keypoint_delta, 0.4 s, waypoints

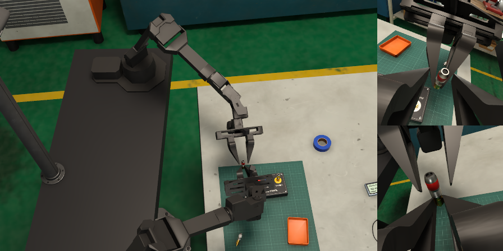R 59 1402 764, -13 52 84, 99 2 13, 9. L 58 1378 785, 9 46 -88, -99 -7 -14, 27. Camera 1546, -7 83 56, 100 8 0

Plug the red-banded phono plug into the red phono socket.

R500500500509501501491501499 L499500500529502504475498496
